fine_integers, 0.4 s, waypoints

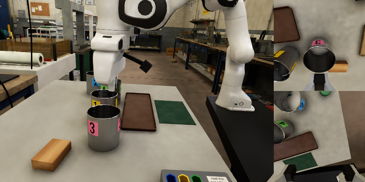R 680 -170 280, 0 0 -100, -17 -99 0, 80. L 609 352 197, 0 0 -100, -5 100 0, 0. Camera 454 852 364, 15 -93 -32, -98 -18 6
67970,-17031,27967,31286,-2645,41,8000,60854,35186,19690,-766,31395,2,0

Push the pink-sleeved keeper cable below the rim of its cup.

67980,-17014,27962,31284,-2649,45,8000,58923,35222,21266,-768,31422,0,4000
